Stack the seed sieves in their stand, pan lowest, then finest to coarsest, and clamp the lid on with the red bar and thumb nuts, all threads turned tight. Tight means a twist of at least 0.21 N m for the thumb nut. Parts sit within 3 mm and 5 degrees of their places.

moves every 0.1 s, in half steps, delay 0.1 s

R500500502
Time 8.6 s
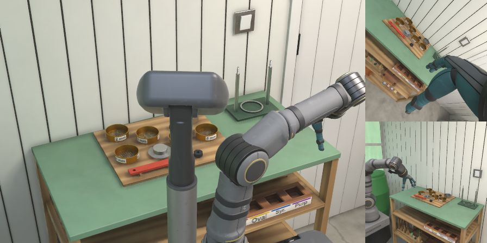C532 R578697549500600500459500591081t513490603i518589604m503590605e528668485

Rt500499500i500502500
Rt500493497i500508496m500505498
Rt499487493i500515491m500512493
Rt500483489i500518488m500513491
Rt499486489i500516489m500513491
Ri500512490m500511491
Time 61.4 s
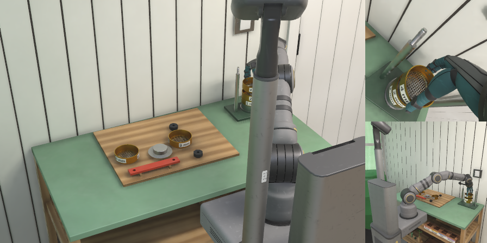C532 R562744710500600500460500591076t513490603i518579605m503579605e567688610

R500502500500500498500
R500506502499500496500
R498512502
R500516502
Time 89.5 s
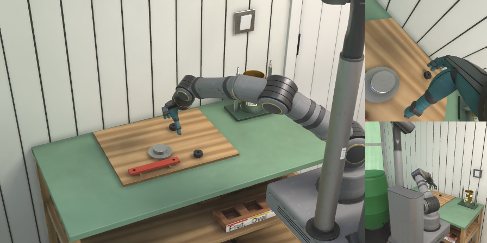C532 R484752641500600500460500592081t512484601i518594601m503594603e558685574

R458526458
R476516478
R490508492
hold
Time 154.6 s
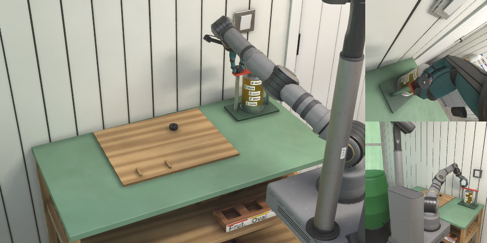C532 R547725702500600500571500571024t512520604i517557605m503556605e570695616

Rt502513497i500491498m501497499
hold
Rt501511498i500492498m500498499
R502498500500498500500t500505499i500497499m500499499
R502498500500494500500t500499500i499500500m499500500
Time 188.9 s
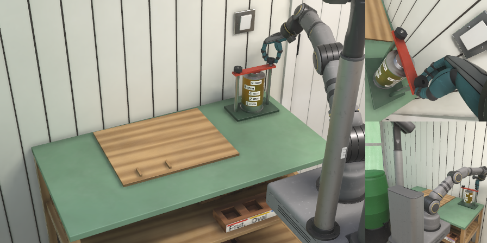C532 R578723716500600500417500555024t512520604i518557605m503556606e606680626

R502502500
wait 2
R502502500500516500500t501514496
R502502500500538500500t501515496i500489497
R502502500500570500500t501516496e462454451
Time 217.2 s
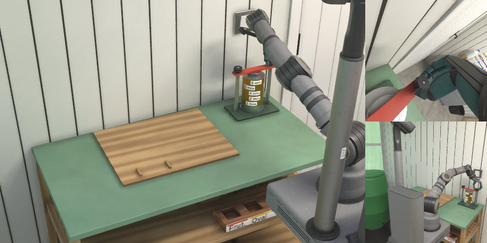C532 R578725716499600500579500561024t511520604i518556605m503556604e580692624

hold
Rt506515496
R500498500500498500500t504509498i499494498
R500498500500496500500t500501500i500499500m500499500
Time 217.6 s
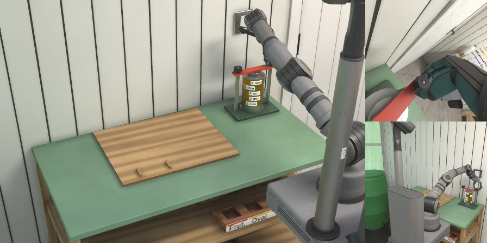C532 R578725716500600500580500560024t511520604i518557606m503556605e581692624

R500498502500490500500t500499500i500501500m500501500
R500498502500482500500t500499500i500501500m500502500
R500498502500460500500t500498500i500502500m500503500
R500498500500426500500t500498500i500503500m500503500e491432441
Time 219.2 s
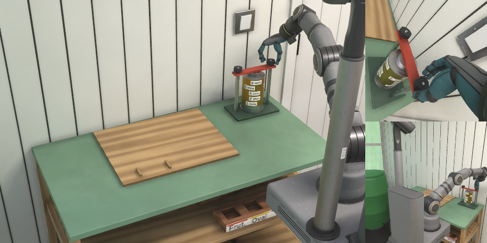C532 R577725716500600500408500539041t513513605i518567606m503566606e608687631

hold
hold
Rt500502500i499499500m501499500
R500500500500502500500t500508500i499493500m501493500
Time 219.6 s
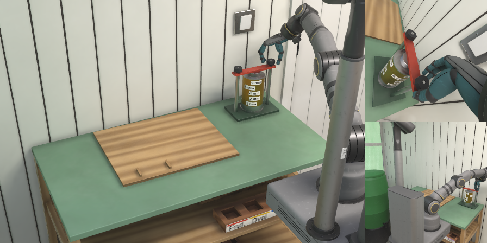C532 R578725716499600500407499537041t513513605i518566606m503566606e609688632

R500500498500506500500t500513500i500488500m500487500
R500498498500516500500t500512500i500486500m500487500
R500498500500530500500t500501499i500496499m500499499
R500500500498564498500t501506498i500497498m500501498
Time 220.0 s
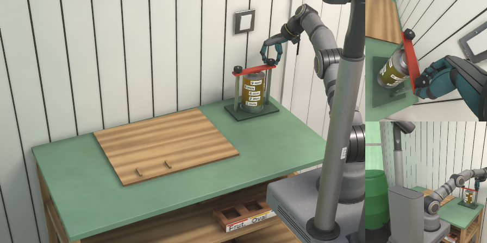C532 R578724716499600500411499545026t512518605i518557607m503557607e608684629

R500500500498598498500t502512496i499495497m500499497e453418424
R500498498500622498500
R502498500502630500500t502512497i499494498m500497499
R502498500502632500500i500493498
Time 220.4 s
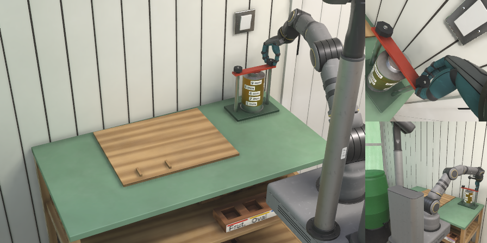C532 R578725716500600499456501590025t512521604i517558605m503558604e599671617

R502498502502632498500i500492498
R502496502502632498500
R502496502503632497500
R502496502503622497500
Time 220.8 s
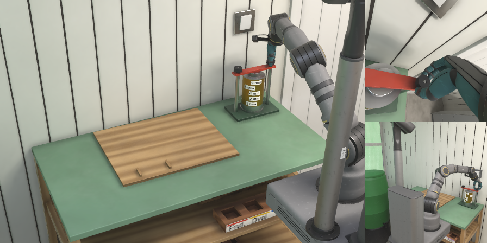C532 R578725716499600499533502594025t513521604i518558605m503558605e583677613

R502496502501608496500t501507499i499495499m500498500
R502496500500590498500t501509498i499494499
R502498498500558498500t502511498m500497499
Rt502512497i499494498
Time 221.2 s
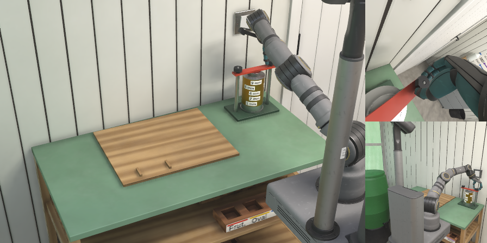C532 R578725717500600500579500562025t512520604i518557605m503557605e580691624

hold
Rt502510498i500493499m501496499
Rt501510498
Rt500507499i500495499m500497499
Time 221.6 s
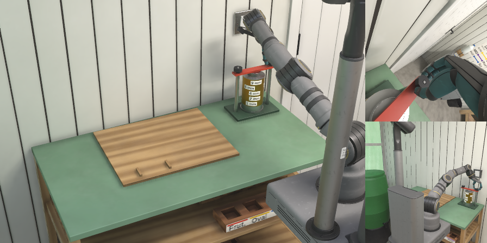C532 R578725716500600500581500559025t514520604i518558605m504557605e581693625

R502498500500496502500t500502500i499499500m499500500
R502498500500492502500t499500500i499501500m499501500
R502498500500482500500t500499500i499502500m500502500
R502498500500464500500t500499500i500503500m500503500
R502498498500428500500t500498500m500503500e485430437
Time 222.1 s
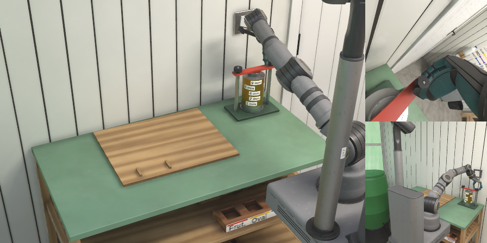C532 R578725717500600500574500567029t514518605i517560605m503559605e579689622

R502500498500396500500t499495500i500505500m500506500
R502500498500376500500t499494500m500506500
R500502498500368500500t499496500i500504500
R500500500502366502500
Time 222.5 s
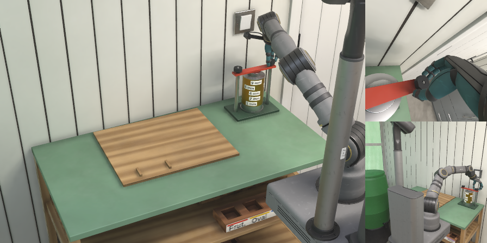C532 R578725716500600498516502599040t513513605i517565605m503566605e585675613

R500496500502366502500
R500494502503366503500m501500500
R500492502503370503500
R502494502503382505500
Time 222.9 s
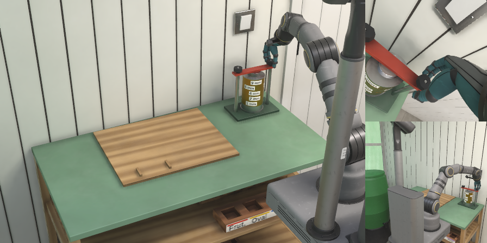C532 R577725716501600499448502586041t513512605i517566605m503566605e602673619

R502494502501394504500
R504496501499414504500
R504500499500446502500
hold
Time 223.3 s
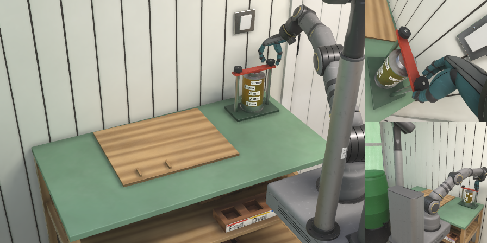C532 R578725716500600500408500538041t513512605i517566605m504566605e608687631

hold
hold
hold
R502498500500502500500t500505500i500495500m500496500
R500498500500506500500t500510500i500490500m500490500
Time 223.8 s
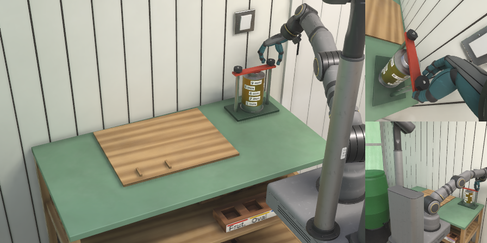C532 R578725716500600500407500536041t513512605i517566605m504566605e609688632

R500498500500516500500t500512500i500488500m500488500
R500498500500530500500t500512500i500488500m500488500
R500500500500564500500t500501499i500497499m500499500
R500500500498598500500t501507498i500495498m500500499
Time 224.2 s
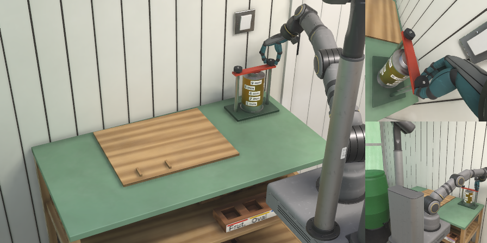C532 R577724716500600500412500547025t512519606i518557607m504556606e607681627

R502500498500622500500t503513496i499493497m500499498e437422416
R502500498500632500500t504515496i499492497
R502500498502634500500t504515496i499489497m500495498
R502498500502634498500
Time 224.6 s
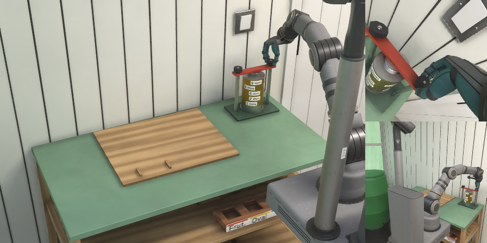C532 R578725716500600498474501596024t512521604i518558605m503557605e595671615

R500498502502634498500t503513497
R500496502502634498500
R500496502503622497500
R500496502501608496500
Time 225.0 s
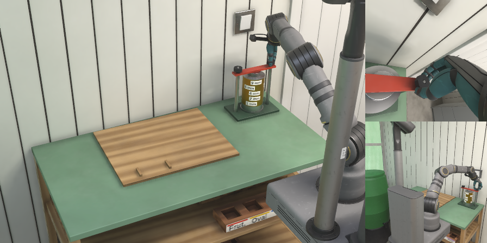C532 R578725716498600499542502591024t512521604i518557605m503556605e580680615

R500496500501590496500
R500498500500560498500
hold
hold
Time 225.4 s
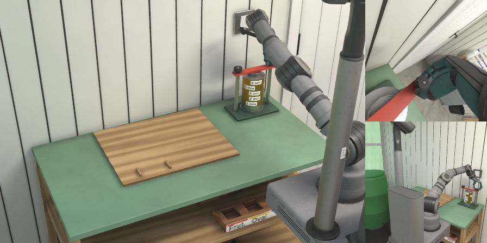C532 R578725716499600500580500561024t511520604i517557605m503556605e581692624

hold
Rt505513497i500491498m500498500
Rt503508499i500495499m500499500
R500498498500498500500t501502500i500498500m500499500
R500498500500494500500t500499500i499500500m500500499
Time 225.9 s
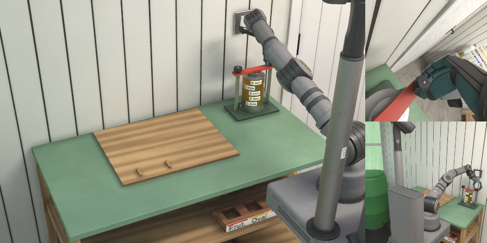C532 R578725716500600500580500559025t511520605i518557606m503557605e581693625

R500498500500484500500t500499500i499501500m500501500
R500498500500468500500t500498500i500502500m500502500
R500498500500432500500t500498500m500503500
R500498498500398500500t500494500i500506500m500507500
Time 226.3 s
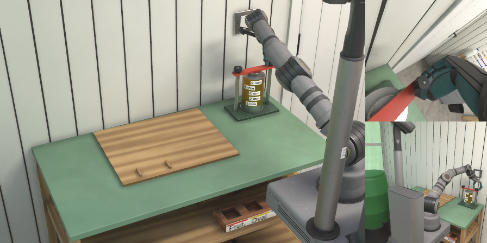C532 R578725716500600500572500569029t511518605i517559606m503559605e579686619

R500500498500376500500t501494500i500507500m500507500
R501502496500368500500t501496500i500505499
R502502498502366500500
R500498500502366502500t501500500
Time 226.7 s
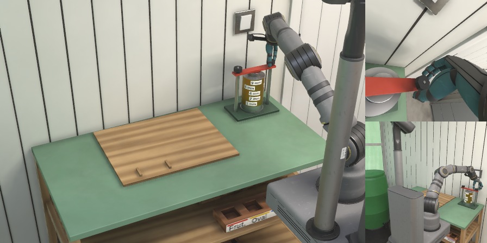C532 R578726716501600498498502600041t512512605i518566605m503566605e590672613

R502494502502366502500e590504545
R502492502502368502500
R502496502501380504500
R502496502501394504500
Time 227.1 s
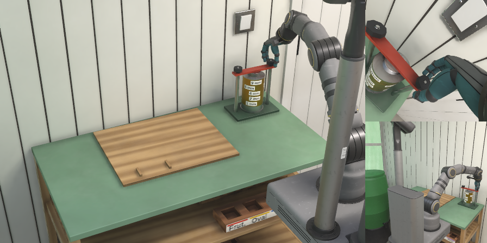C532 R577725716502600500428501569041t512512605i518566605m503566605e604675622

R504498501499412504500
R504500499499444504500
hold
R502500498500492502500
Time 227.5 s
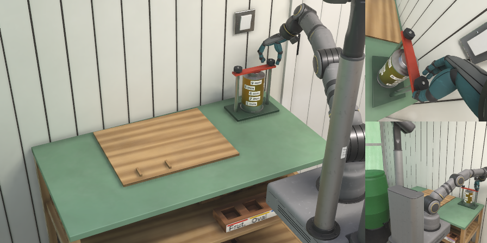C532 R578725716500600500407500537041t512512605i518566605m503566605e608688632

hold
hold
hold
R502498500500502500500t500505500i500496500m500496500
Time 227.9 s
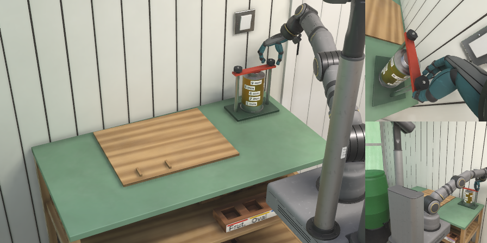C532 R578725716500600500406500535041t512512605i518566605m503566605e609689632

R502498498500508500500t500510500i500491500m500490500
R502498500500516500500t500512500i500488500m500488500
R500498500500530500500t500512500i500488500m500488500
R498500500500564500500t501502499i500499500m500501500
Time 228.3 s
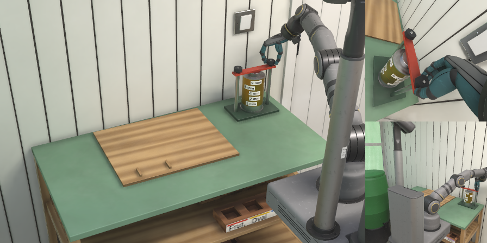C532 R578725716500600500412500547025t512519606i518557606m503556606e608684630

R500500500500598500500t502508497i500497498m501501498
R502500498500622500500t502515496i499495498m501499498
R502500500500632500500t502515496i499493498
R500500500500634498500t502515497i499491498m500495499
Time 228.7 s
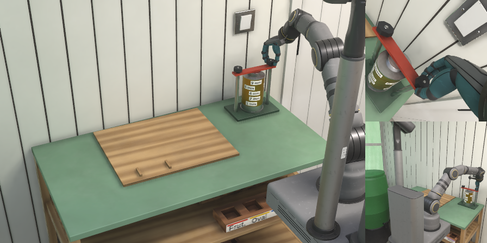C532 R578725716500600499464501593025t512521604i518558605m504558605e600671617

R502500502500634498500t503514497e393518464
R502498502502634498500
R502496502502632498500
R500496502503622497500
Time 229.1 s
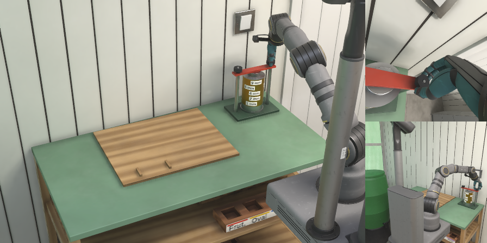C532 R578725716498600499533502595025t513520605i518558605m503557605e583676613

R500496502501610496500
R500498502501592496500
R502500500500560498500
hold
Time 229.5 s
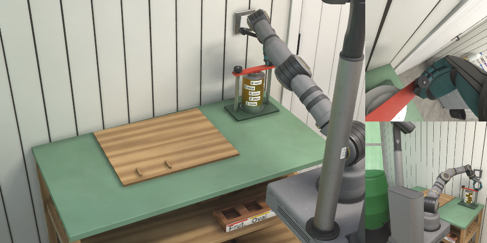C532 R578725716499600500580500560025t512520605i518557605m503557605e580691623

hold
hold
Rt502512497i500494498m500497499
Rt501507498i500497499m500499499
R502498500500496500500t500502500i500499500m500499500
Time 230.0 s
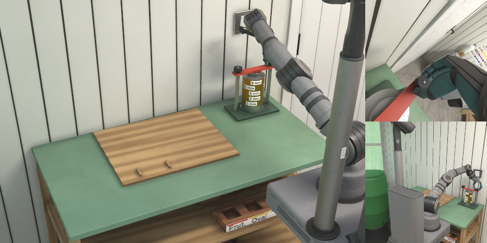C532 R578725716499600500581500559025t513520605i518558605m503557605e581693625

R502498500500492500500t500499500i499500500m500501500
R502498500500482500500t500499500i500501500m500501500
R502498500500464500500t500499500i500502500m500502500
R502498500500428500500t500498500i500503500m500503500
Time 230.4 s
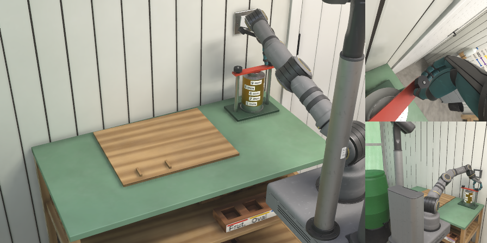C532 R578725717499600500574501567029t513517605i518559605m503558605e579689621

R502500498500396500500t500494500i500507500m500507500
R501502496500376500500t500494499m500507500
R498502498502368500500t500496500
R498500500502366500500t500499500
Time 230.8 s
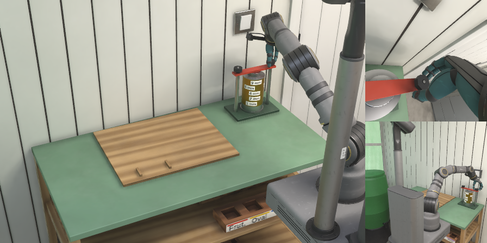C532 R578726716500600498506502600042t513511605i518566605m503566605e586674613

R500496502502366502500t500501500
R500492502502366502500
R502492502501370504500
R502494502503382505500
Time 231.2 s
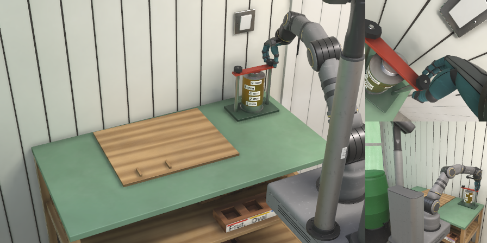C532 R577725716502600499440502580042t513512605i518566605m503566605e602673620

R502496502501394504500
R502496500501414504500
R504498499499446504500
hold
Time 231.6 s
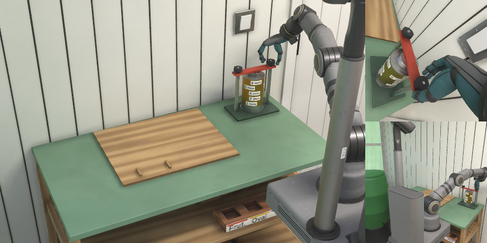C532 R578725716500600501407500537041t513512605i518566605m503566605e609687632

hold
R500500498
hold
hold
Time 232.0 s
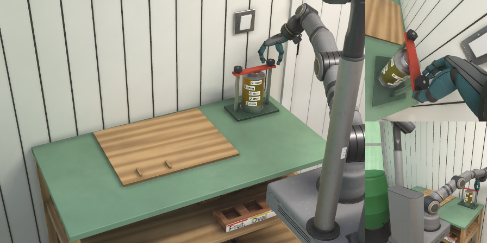C532 R578725716499600500407499536041t513512605i518566605m503566605e609689632

hold
R500498500500502500500t500505500i500496500m500495500
R500498500500506500500t500510500i500490500m500490500
R500500500500516500500t500512500i500488500m500488500
R500500500500530500500t500511500i500488500m500488500
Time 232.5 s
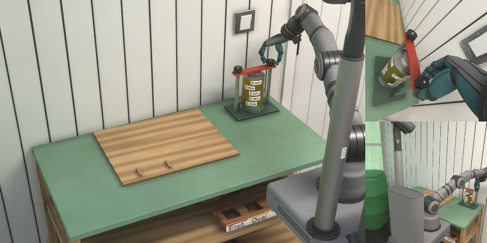C532 R578725716499600500409499541026t513519605i518558606m503557606e609686631

R500500500500564498500t500500499i500498499m500499499e472424442
R502500500498598498500t501506498i499497498m500499498
R502500498500622498500t503512497i499494498m501499498
R502498498500632500500t503515496i499493498m500497499
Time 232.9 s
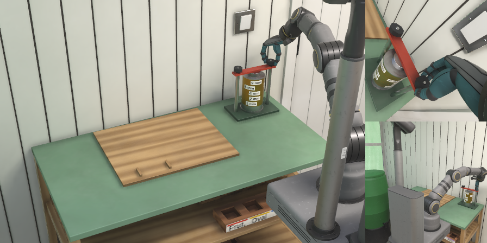C532 R578725716501600499438501578025t512520604i518557605m503557605e603674620

R502498498502634500500i500492498
R502498500502634500500t503513497i500490498m500495499
R502496502502632498500
R500496502503632497500i499489497
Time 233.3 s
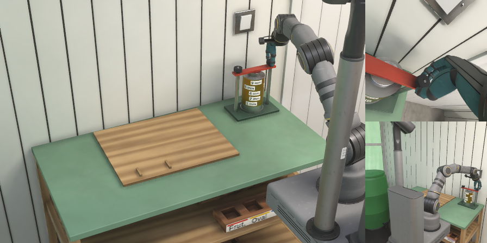C532 R578725716499600498512502599023t513521604i519558606m503556605e588673613

R500496502503624497500
R500496502503614497500
R500496500500590498500
R500498500500556498500
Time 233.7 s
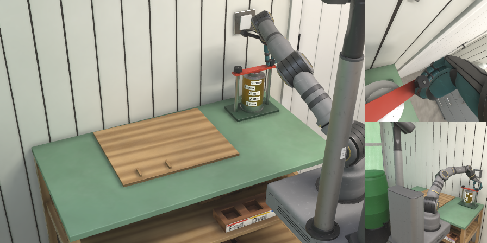C532 R578725716499600500576501565024t511520604i518557605m503556605e579688621

hold
hold
Rt504514497i499491498
Rt504510498i499494499m500498499
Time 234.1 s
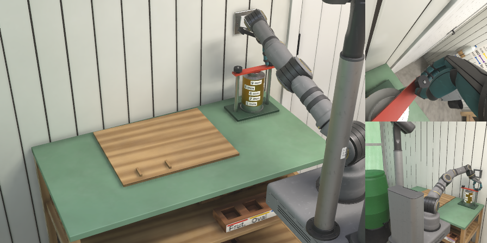C532 R578725716500600500580500560024t511520604i518557605m503556605e581692624

Rt502506499i500497499m500499499
R500498500500496500500t500501500i500499500m500499500
R500498500500490500500t499499500i500500499m500501500
R500498500500480500500t500498500i500501500m500501500
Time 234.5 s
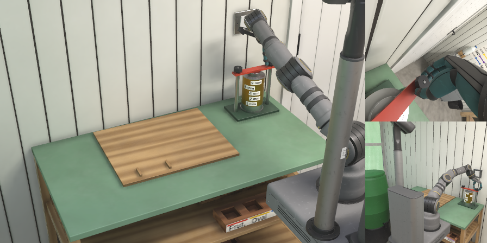C532 R578725716500600500577500563027t511519605i518559605m503557606e580691623

R500498500500458500500t500498500i500502500m500502500
R502498500500422500500t500497500i500502500m500503500e495428439
R502500498500392500500t500493500i500507500m500509500
R502500498500374500500t501495500i500506500m501508500
